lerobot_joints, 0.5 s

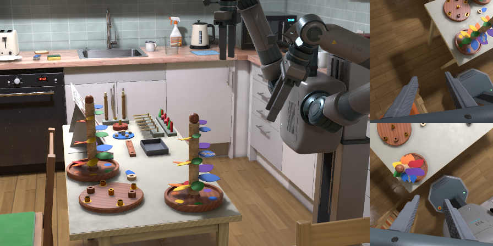R joints 157 8 -110 85 -24 95 -72, 393 31 551, -1 0 -100, -67 -74 1, 54. L joints 27 120 -1 97 134 -93 -6, 390 552 472, 31 -24 -92, -27 -95 15, 62. Torso joints 568. Base. Camera 867 1933 868, -16 -95 -29, -99 16 0
{"right_j1.pos": 157.3, "right_j2.pos": 8.3, "right_j3.pos": -110.2, "right_j4.pos": 84.6, "right_j5.pos": -24.0, "right_j6.pos": 94.6, "right_j7.pos": -71.5, "right_grip.pos": 42, "left_j1.pos": 26.8, "left_j2.pos": 120.0, "left_j3.pos": -1.5, "left_j4.pos": 96.5, "left_j5.pos": 134.0, "left_j6.pos": -92.6, "left_j7.pos": -6.2, "left_grip.pos": 48, "t1.pos": 568.4, "forward.pos": 0.0, "left.pos": 0.0, "turn_left.pos": 0.0}

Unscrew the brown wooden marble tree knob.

{"right_j1.pos": 159.1, "right_j2.pos": 2.4, "right_j3.pos": -121.0, "right_j4.pos": 80.0, "right_j5.pos": -18.7, "right_j6.pos": 90.5, "right_j7.pos": -30.3, "right_grip.pos": 42, "left_j1.pos": 55.2, "left_j2.pos": 100.6, "left_j3.pos": -18.0, "left_j4.pos": 105.1, "left_j5.pos": 136.2, "left_j6.pos": -79.6, "left_j7.pos": -25.4, "left_grip.pos": 48, "t1.pos": 568.2, "forward.pos": 0.1, "left.pos": 0.1, "turn_left.pos": 0.0}
